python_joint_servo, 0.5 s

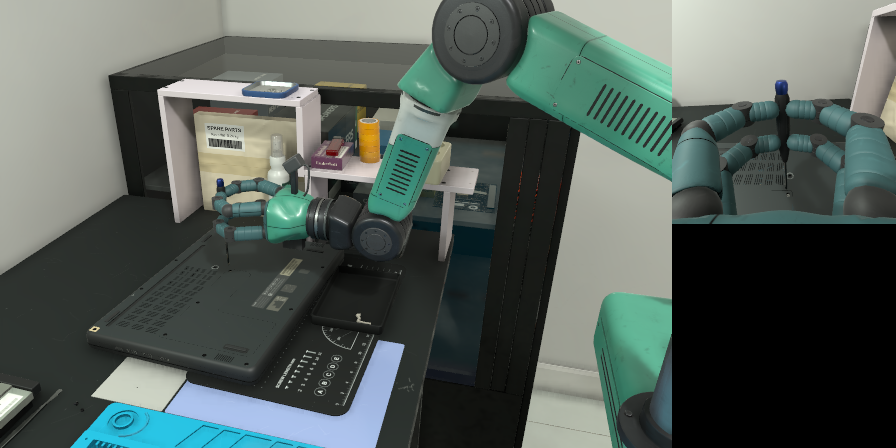R joints -65 62 99 -24 -72 98, 281 699 921, 4 100 0, 100 -4 -1, 5, tips 18 -11 130, 18 10 130, -18 10 130, -18 -11 130. Torso joints 758. Camera -444 314 1280, 87 24 -44, 27 -96 0
arm.servo_j([-1.130, 1.089, 1.720, -0.422, -1.265, 1.715])
arm.gripper.move(0.005)
arm.move_thumb(0.018, -0.011, 0.130)
arm.move_index(0.018, 0.010, 0.130)
arm.move_middle(-0.018, 0.010, 0.130)
arm.move_ring(-0.018, -0.011, 0.130)
torso.move(0.758)

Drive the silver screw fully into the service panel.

arm.servo_j([-0.994, 1.159, 1.485, -0.959, -1.265, 1.977])
arm.gripper.move(0.000)
arm.move_thumb(0.018, -0.002, 0.125)
arm.move_index(0.019, -0.010, 0.115)
arm.move_middle(-0.017, -0.011, 0.113)
arm.move_ring(-0.017, 0.009, 0.118)
